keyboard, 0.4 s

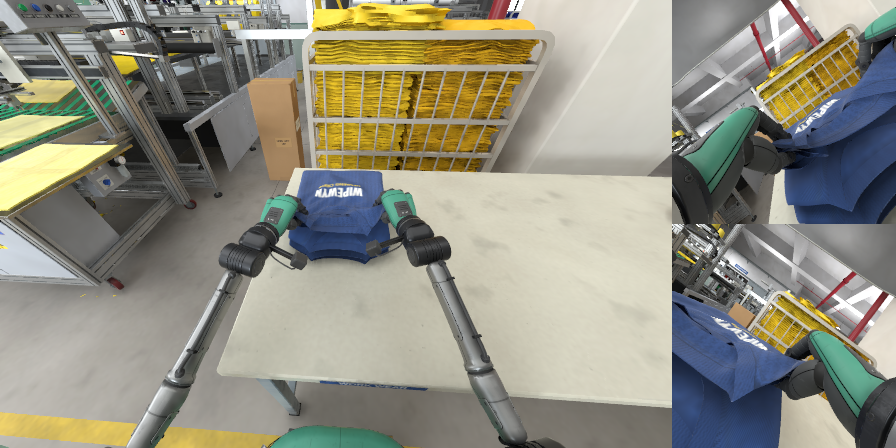R 118 396 487, -15 69 71, -13 -72 68, 4, tips 15 33 125, 25 51 126, 6 52 126, -10 43 56, -22 42 51. L -96 392 458, 23 69 69, -20 73 -66, 3, tips 16 -32 125, 25 -50 126, 7 -51 126, -10 -43 56, -22 -41 51. Base. Head 3 36. Camera 1294, 0 68 73, 100 1 0

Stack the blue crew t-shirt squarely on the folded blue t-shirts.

R> d1 f7 s8 k2 x4 L> f7 s9 k2 j1 x3
